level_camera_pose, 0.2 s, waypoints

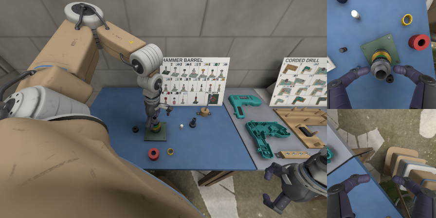R 335 442 50, 0 100 0, -58 0 -81, 46, tips 0 -32 130, 0 31 131. L -45 445 319, 0 100 0, -34 0 -94, 48, tips 0 33 130, 0 -33 130. Base. Head 43 48. Camera 542, 0 74 67, 100 0 0
R584610263500600500442500419046t500500500i500500500 L489611330500600500466500406048t500500500i500500500 B500500500 E500500

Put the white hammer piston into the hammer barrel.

R584610263499600501442500419046 L490607330500600500466500406035t500497500i500506499 E499500
